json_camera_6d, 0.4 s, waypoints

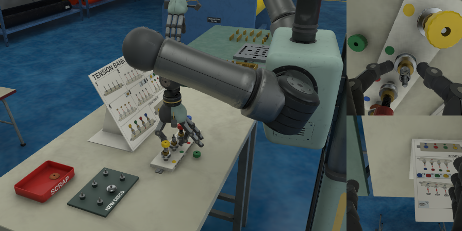R 21 -335 1509, 1 89 46, -30 44 -85, 126, tips 0 -75 145, 23 74 147, 0 74 147, -23 74 147. L 3 90 1249, 4 89 45, -100 3 4, 31, tips 0 27 144, 23 -90 139, 0 -22 145, -23 -92 137. Base. Camera 701, -1 -89 -46
{"right": {"position": [0.021, -0.335, 1.509], "rotation": [0.952, 0.130, -0.276, -0.305, 0.439, -0.845], "gripper": 0.126, "thumb": [0.000, -0.075, 0.145], "index": [0.023, 0.074, 0.147], "middle": [0.000, 0.074, 0.147], "ring": [-0.023, 0.074, 0.147]}, "left": {"position": [0.003, 0.090, 1.249], "rotation": [-0.028, 0.456, -0.890, -0.999, 0.026, 0.044], "gripper": 0.031, "thumb": [0.000, 0.027, 0.144], "index": [0.023, -0.090, 0.139], "middle": [0.000, -0.022, 0.145], "ring": [-0.023, -0.092, 0.137]}, "base": [0.000, 0.000, 0.000]}

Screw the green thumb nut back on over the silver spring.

{"right": {"position": [0.021, -0.335, 1.509], "rotation": [0.953, 0.131, -0.275, -0.304, 0.440, -0.845], "gripper": 0.126, "thumb": [0.000, -0.075, 0.145], "index": [0.023, 0.074, 0.147], "middle": [0.000, 0.074, 0.147], "ring": [-0.023, 0.074, 0.147]}, "left": {"position": [0.003, 0.071, 1.240], "rotation": [-0.012, 0.458, -0.889, -0.999, 0.031, 0.029], "gripper": 0.037, "thumb": [0.000, 0.029, 0.145], "index": [0.023, -0.102, 0.130], "middle": [0.000, -0.026, 0.146], "ring": [-0.023, -0.102, 0.130]}, "base": [0.000, 0.000, 0.000]}
